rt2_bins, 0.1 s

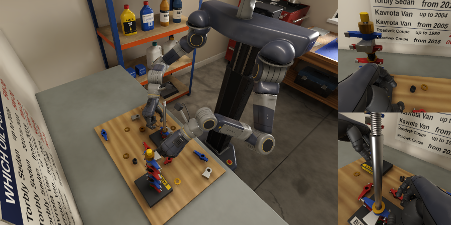R 474 -22 120, -12 46 -88, 97 25 0, 22, tips 16 21 107, 17 73 108, 6 43 74, -10 40 66, -22 40 58. L 559 101 160, 21 -58 -79, -94 -35 1, 20, tips 14 -22 124, 15 -72 125, 6 -44 74, -10 -40 66, -21 -39 60. Base. Camera 792 462 808, -43 -55 -72, -79 61 1

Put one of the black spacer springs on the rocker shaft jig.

0 137 112 125 128 128 126 197 128 128 128 128 128 128 128 128 128 128 128 128 128 128 128 139 117 117 135 132 134 201 128 128 128 128 128 128 128 128 128 128 128 128 128 128 128 128 128 128
